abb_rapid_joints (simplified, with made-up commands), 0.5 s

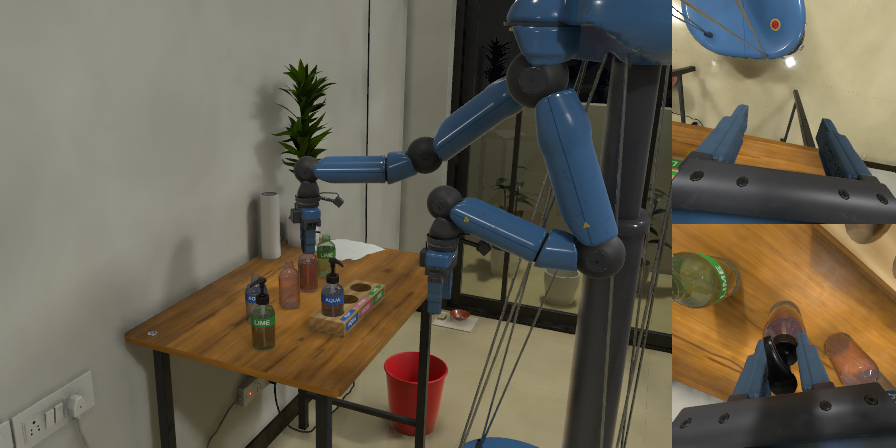R joints -10 43 45 0 -87 -25, 662 -113 877, 0 0 -100, -58 81 0, 30. L joints -7 -30 138 0 -109 1, 243 197 902, 0 0 -100, 10 99 0, 78. Torso joints 727. Base. Camera 66 1559 1500, 28 -91 -30, -96 -29 1
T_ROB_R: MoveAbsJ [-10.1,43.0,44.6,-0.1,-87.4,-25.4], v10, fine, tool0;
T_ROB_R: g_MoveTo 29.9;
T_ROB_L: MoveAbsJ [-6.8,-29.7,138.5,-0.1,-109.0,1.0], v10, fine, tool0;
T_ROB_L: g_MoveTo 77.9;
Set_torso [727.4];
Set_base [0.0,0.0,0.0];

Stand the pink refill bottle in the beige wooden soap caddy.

T_ROB_R: MoveAbsJ [-12.4,39.1,60.6,-0.1,-99.7,-19.3], v150, fine, tool0;
T_ROB_R: g_MoveTo 0.4;
T_ROB_L: MoveAbsJ [-6.7,-29.8,138.5,-0.1,-108.9,0.9], v10, fine, tool0;
